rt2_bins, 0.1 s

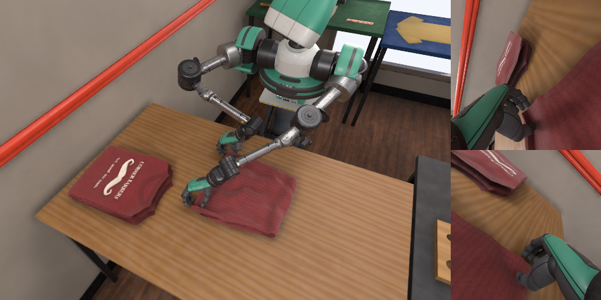R 403 -154 822, 1 0 -100, 0 -100 0, 33, tips 15 23 125, 21 71 125, 4 71 125, -12 71 122, -28 73 109. L 668 -160 820, 40 0 -91, -7 100 -3, 33, tips 14 -23 124, 21 -70 125, 4 -71 125, -12 -72 122, -28 -73 109. Base. Camera 1130 208 1746, -60 -31 -74, -43 90 -3

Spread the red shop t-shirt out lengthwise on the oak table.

0 128 128 128 128 128 128 168 128 128 128 128 128 128 128 128 128 128 128 128 128 128 128 128 128 128 128 128 128 167 128 128 128 128 128 128 128 128 128 128 128 128 128 128 128 128 128 128
